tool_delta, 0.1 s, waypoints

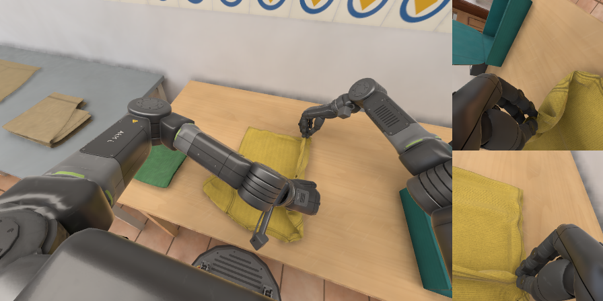R 295 511 452, -6 98 -17, -74 7 67, 0, tips 14 39 125, 21 49 125, 5 50 126, -12 47 122, -28 49 109. L 182 485 180, 13 90 41, -96 1 29, 0, tips 17 -46 122, 23 -58 126, 4 -54 125, -12 -50 122, -27 -51 109. Base. Head 18 51. Camera 566, -1 80 59, 100 2 0

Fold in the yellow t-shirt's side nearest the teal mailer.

R503511508502504496501t505534483i498482491m499490494r500501500l500500500 L506526515500495500500t502479489i497519492m501508496r500499500l500499500 B500500500
